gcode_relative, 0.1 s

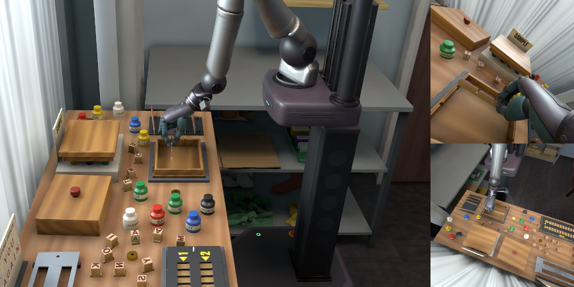R 451 88 866, 6 3 -100, 100 -2 6, 0, tips 15 40 124, 24 53 125, 6 53 125, -10 43 56, -21 40 52. Base. Camera 465 1538 1693, -9 -86 -50, -100 8 5

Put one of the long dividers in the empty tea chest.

G91 G1 X-0.1 Y-0.2 Z-0.8
